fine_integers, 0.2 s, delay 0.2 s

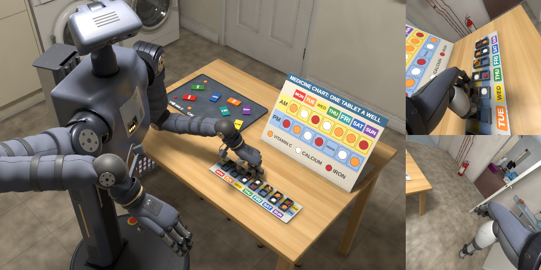R 383 -380 390, 0 0 -100, 100 0 0, 96, tips 15 -12 123, 21 106 124, 4 106 125, -13 107 122, -28 104 102. L 456 211 17, 0 0 -100, -100 -3 0, 9, tips 18 -30 106, 18 -63 108, 7 -44 69, -10 -42 61, -22 -40 56. Base. Camera 661 -912 1236, -24 70 -67, 95 33 0
38253,-37956,38990,-22211,-22200,-5,9600,1492,-1204,12306,2112,10564,12424,394,10632,12532,-1255,10668,12163,-2816,10435,10223,45612,21053,1717,22581,-21821,-30,855,1795,-3010,10637,1768,-6323,10777,658,-4409,6931,-1034,-4173,6129,-2212,-4035,5567,0,0,0

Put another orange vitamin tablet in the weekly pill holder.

38256,-37933,38999,-22213,-22201,-2,9600,1492,-1200,12307,2113,10562,12425,393,10631,12533,-1256,10666,12164,-2816,10434,10224,45618,21052,1913,22580,-21821,-31,874,1796,-2904,10638,1754,-6434,10776,659,-4364,7053,-1032,-4138,6258,-2111,-3934,5652,-3,4,0
